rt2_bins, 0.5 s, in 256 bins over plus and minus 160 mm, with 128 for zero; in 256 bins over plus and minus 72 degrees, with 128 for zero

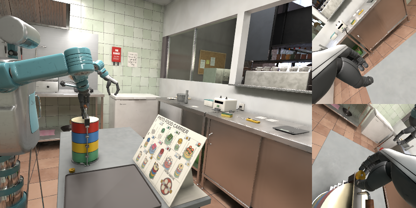R 377 16 1055, 0 -1 -100, 44 90 -1, 23, tips 15 28 124, 24 67 125, 6 65 125. L 598 251 1117, 0 0 -100, -100 0 0, 28, tips 15 -25 125, 21 -68 126, 4 -69 125. Base. Camera 273 -1104 1279, 45 88 -16, 89 -45 6

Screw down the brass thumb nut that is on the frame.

0 128 128 129 128 128 72 242 129 140 125 127 123 127 128 124 126 128 128 128 128 128 128 180 128 128 128 128 128 128 128 128 128 128 128 128
